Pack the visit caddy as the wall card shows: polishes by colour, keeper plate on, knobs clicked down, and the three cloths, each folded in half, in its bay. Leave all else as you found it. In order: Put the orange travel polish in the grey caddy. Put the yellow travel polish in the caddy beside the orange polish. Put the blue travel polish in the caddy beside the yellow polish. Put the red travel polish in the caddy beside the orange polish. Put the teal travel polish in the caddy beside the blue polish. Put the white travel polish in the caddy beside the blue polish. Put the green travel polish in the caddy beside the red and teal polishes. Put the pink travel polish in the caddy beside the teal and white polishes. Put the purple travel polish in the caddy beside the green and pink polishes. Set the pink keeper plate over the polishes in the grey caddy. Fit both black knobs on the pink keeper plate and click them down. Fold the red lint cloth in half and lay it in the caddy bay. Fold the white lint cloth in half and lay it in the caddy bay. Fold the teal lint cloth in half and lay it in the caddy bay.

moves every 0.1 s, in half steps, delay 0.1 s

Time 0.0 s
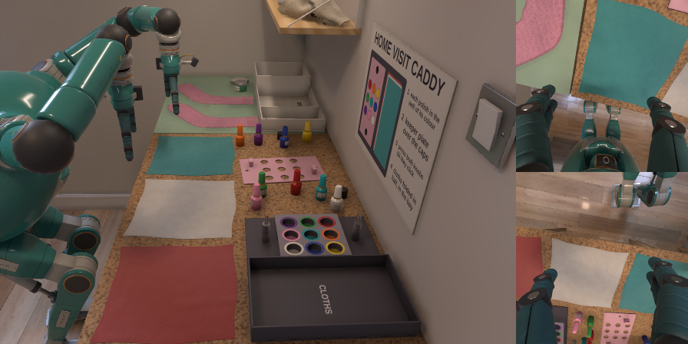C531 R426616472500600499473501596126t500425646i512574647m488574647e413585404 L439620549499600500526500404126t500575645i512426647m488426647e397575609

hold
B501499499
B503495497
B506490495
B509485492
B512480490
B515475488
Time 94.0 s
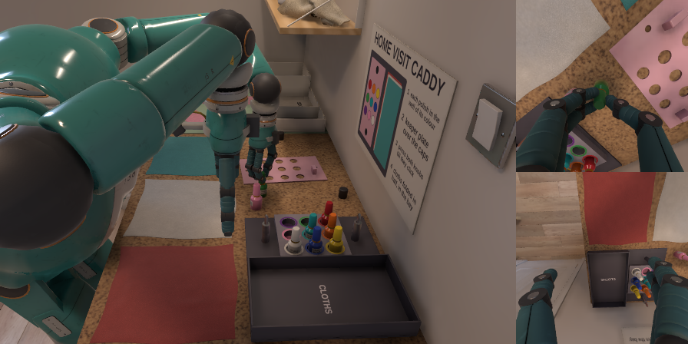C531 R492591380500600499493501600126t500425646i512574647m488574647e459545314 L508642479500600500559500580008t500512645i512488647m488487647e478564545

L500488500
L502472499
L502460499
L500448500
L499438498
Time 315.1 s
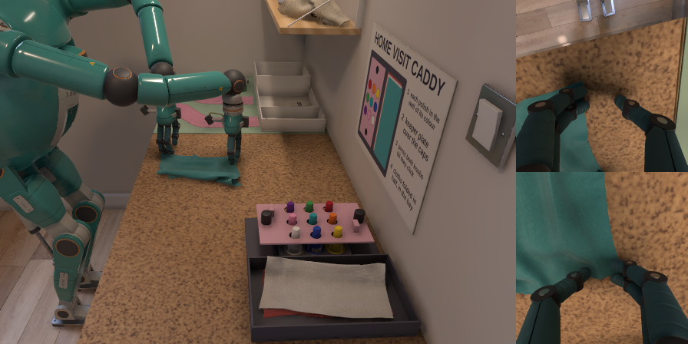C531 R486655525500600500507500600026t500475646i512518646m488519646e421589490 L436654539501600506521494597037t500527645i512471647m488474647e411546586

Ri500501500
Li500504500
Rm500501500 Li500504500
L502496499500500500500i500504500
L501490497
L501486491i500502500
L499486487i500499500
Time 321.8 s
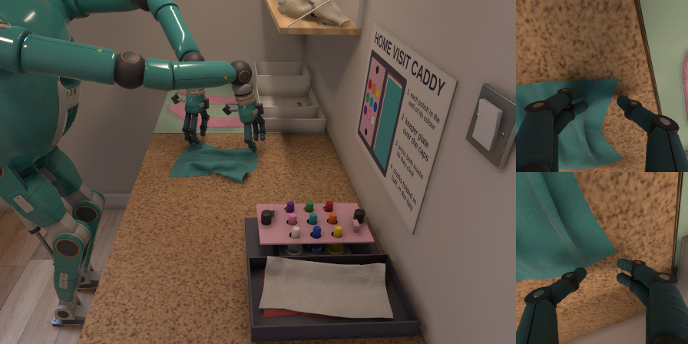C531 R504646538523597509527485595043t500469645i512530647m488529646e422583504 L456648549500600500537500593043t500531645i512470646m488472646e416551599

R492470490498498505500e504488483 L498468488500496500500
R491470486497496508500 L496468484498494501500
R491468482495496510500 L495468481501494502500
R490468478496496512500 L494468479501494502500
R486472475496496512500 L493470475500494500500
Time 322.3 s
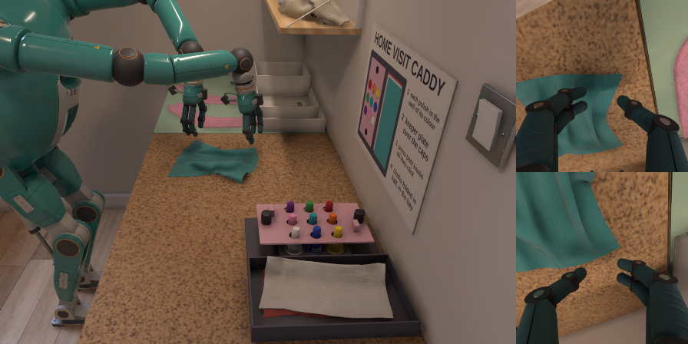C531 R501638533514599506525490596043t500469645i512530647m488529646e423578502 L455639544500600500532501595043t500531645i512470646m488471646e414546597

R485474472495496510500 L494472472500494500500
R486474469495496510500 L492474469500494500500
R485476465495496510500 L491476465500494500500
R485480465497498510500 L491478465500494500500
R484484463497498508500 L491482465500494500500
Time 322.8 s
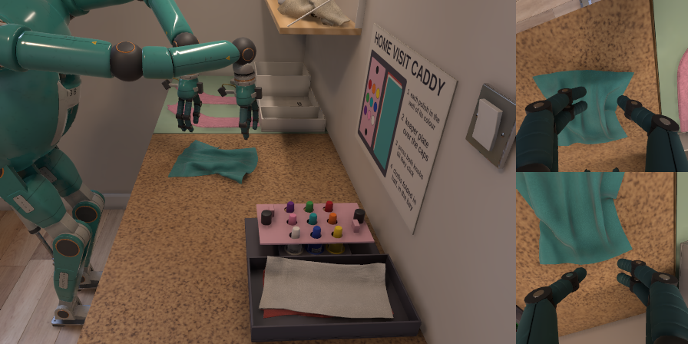C531 R497632525507600503523495597043t500469645i512530647m488529646e424575496 L453633537500600500528500596043t500531645i512470646m488471646e412543591

R485488467497496508500 L492486467500494500500
R488490468497496508500 L492488469
R489492472498498507500 L492490473500496500500
R490494478498498505500 L494492479
R493498488 L497496486
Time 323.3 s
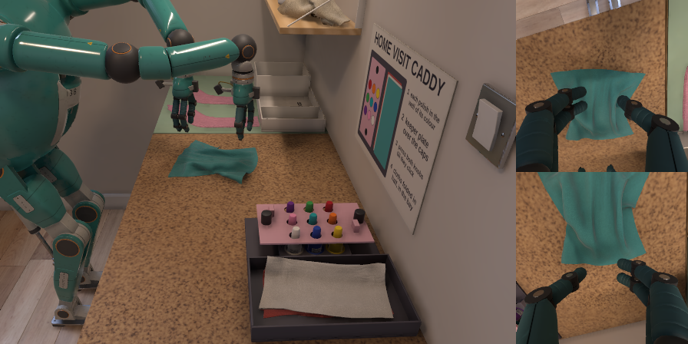C531 R494629517500600501520499598043t500469645i512530647m488529646e424574491 L451630528500600500524500597043t500531645i512470646m488471646e410543585

hold
R500500500
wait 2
R496500500 L496500500 B502500500
R489500500 L489500500 B505500500
R483502500 L483500500 B509500500
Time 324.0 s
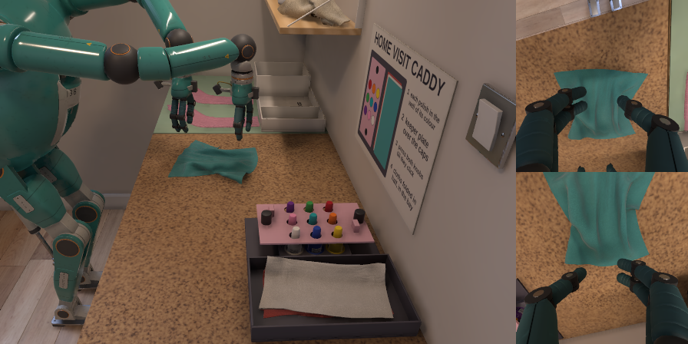C531 R493629517500600500520500598043t500469645i512530647m488529646e424575488 L450630528500600500524500597043t500531645i512470646m488471646e411543585

R480502499 L480502499 B512500500
R478502498 L478502500 B513500500
R478502498 L478500500 B512500500
R478500500 L480500497 B510500500
R485498499 L484500498 B507500500
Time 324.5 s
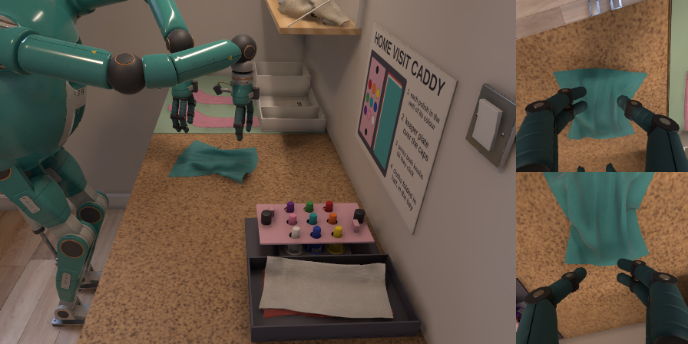C531 R494629517500600500520500598043t500469645i512530647m488529646e429578480 L451630528500600500524500597043t500531645i512470646m488471646e416539586

R491500499 L491500499 B504500500
hold
hold
hold
hold
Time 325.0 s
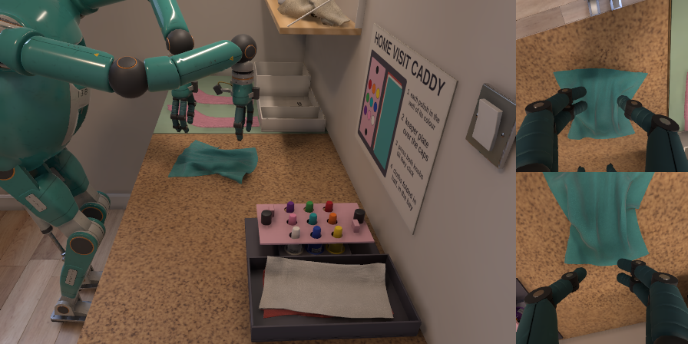C531 R493629517500600500520500598043t500469645i512530647m488529646e429579479 L451630528500600500524500597043t500531645i512470646m488471646e417538587

hold
R502504499 L500504500
R503510501 L500510500
R505520502 L500520500
R507530502 L502528499500498500500
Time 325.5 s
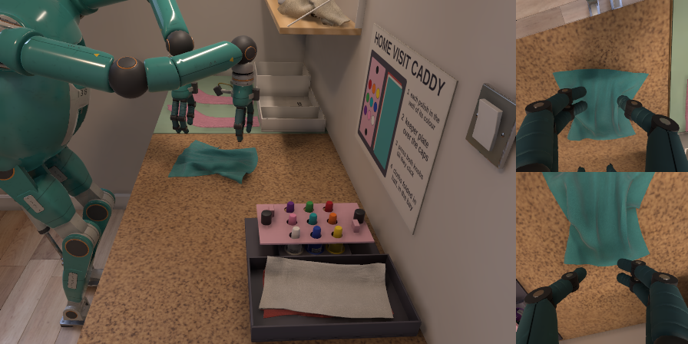C531 R494631517500600500520500598043t500469645i512530647m488529646e430580480 L451632528500600500524500597043t500531645i512470646m488471646e417540586

R510540503 L501538497
R512548504 L501548497498498501500
R514554503 L501552497498496501500
R514556503 L502554499
R511552502 L500550500
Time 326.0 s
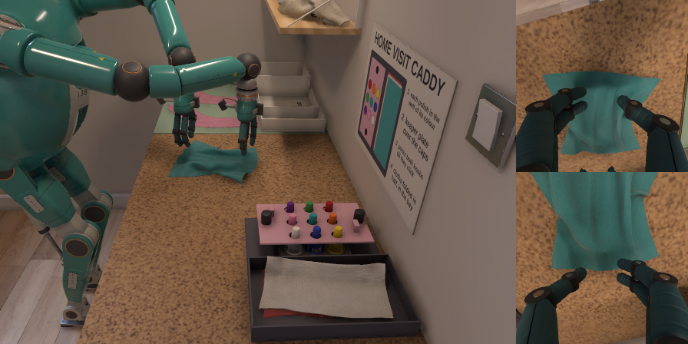C531 R497644518500600500520500598043t500469645i512530647m488529646e430584486 L451644528499600499521501598043t500531645i512470646m488471646e419548584

R507546502 L500542500
R504536500 L500534500500498500500
R503528501 L500526500
R500518500 L500518500
R500510500 L500510500
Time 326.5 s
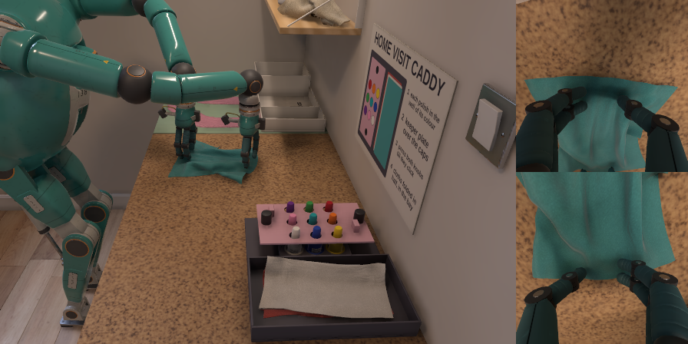C531 R498654518500600500520500598043t500469645i512530647m488529646e429587491 L451653528499600499520501598043t500531645i512470646m488471646e419554583

R500504500
L500502500
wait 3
R500502500 L500502500
R500504500 L500504500
R500506500 L500506500
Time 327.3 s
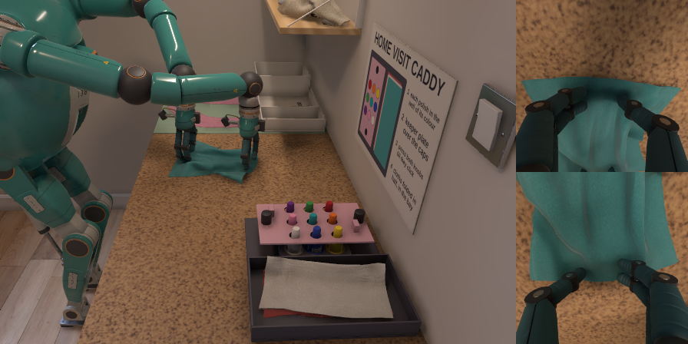C531 R498654518500600500520499598043t500469645i512530647m488529646e429588491 L451654528499600499520501598043t500531645i512470646m488471646e419555582

R500506500 L500506500
R500506500 L500504500
R500506500 L500504500
R500506500 L500506500
Rm500501501 L500508500
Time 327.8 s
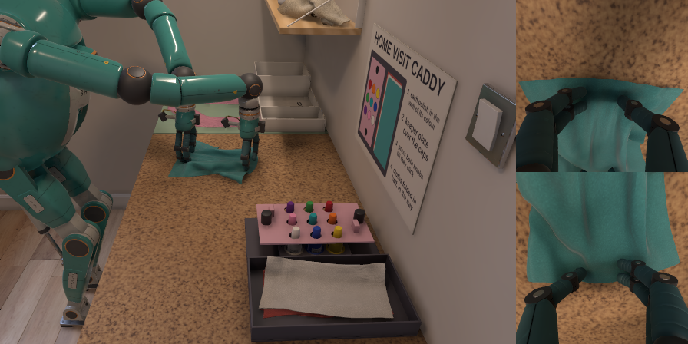C531 R498655518500600501520499598042t500469645i512529646m488529646e429588491 L451655528500600499520501598043t500531645i512470646m488471646e419556582

hold
Rt500501500m500502501 Li500501501
Ri500501501
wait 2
R500506500501500502500m500503501 L500506500t500499501
R500506500503500501500
Ri500502501 L501504502
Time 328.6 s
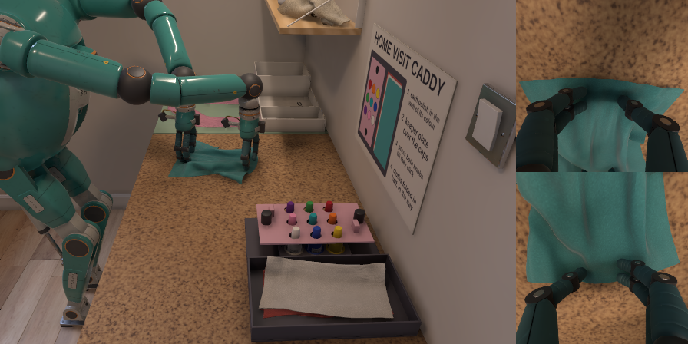C531 R498655518500600502520498598042t500470645i512529647m488529646e429588491 L451655528499600499520501598043t500531646i512471647m488471646e419556582

Rm500503501
Lt500499500
Rt500499500i500502500m500503501
R500504500 L500506500
hold
Rt500499501m500504501
hold
Rt500503501i500496500m500497501 Lt500494500i500505500m500503501
R500506500t500505500i500495500m500495500 Li500506500m500504501
Rt500506500i500495500m500494500 Lm500505500
Rt500507499i500495500m500493499 Lt500500499i500506499m500506499
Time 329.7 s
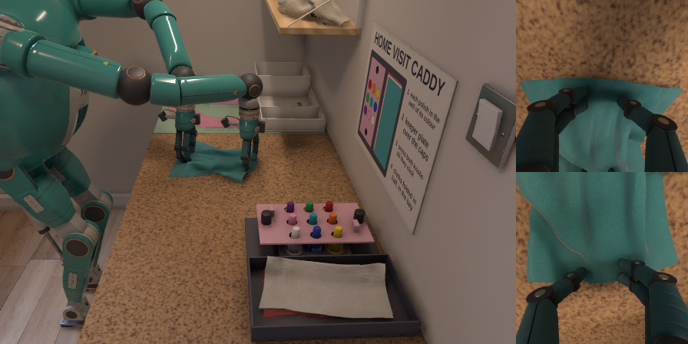C531 R499655518500600502520498598040t500470646i512527647m488528647e429588491 L451655528500600499520501598039t500528646i512472647m488474647e419556582

Rt500506499i500495500 Li500502499m500506499
Rt500506499i500495500m500493499 Lm500505500
Rt500505500i500495500m500498500 Lm500504501
Rt500505500i500495500 Li500501500m500504500
Rt500505500i500495500 Li500500501m500505500
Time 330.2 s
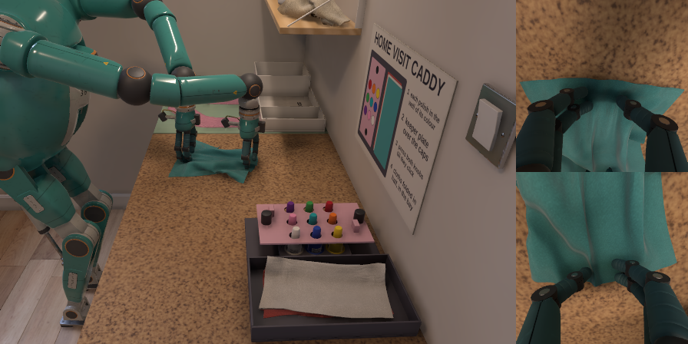C531 R499655519501600502520497598028t500478646i512520647m488526647e429588491 L451655528499600499520501598036t500529645i512472646m488480647e419556582

R499508498t500505500i500495500 Lm500506500
Rt500505500i500495500 L501506502
Rt500505500i500494500 Lm500506500
Rt500506500i500494500 Li500501500m500502499
R500506500t500506499i500494499m500498499 Lt500488497i500510497m500511496
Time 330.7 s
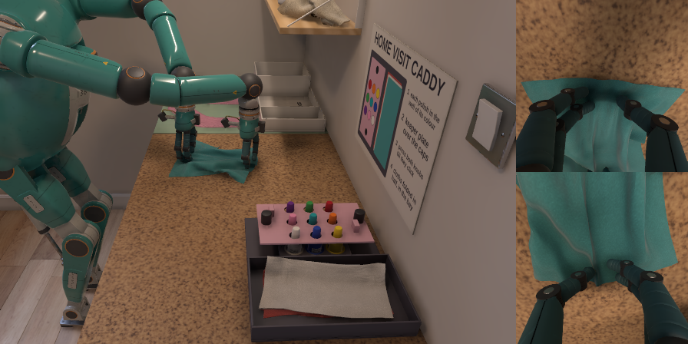C531 R498655518500600502520498598020t500482646i512512647m488527647e429588491 L451655527500600498520502598034t500529645i512473647m488483647e419556582

Rt500507499i500494500 Lt500476492i500519494m500519492
Rt500507499i500495500 Lt500469487i500526491m500524489
Ri500495500 Lt500476489i500522492m500520491
Rt500506500i500494500 L503502501t500485493i500515495m500515494
Rt500506500i500494500 L500504500t500488495m500514495
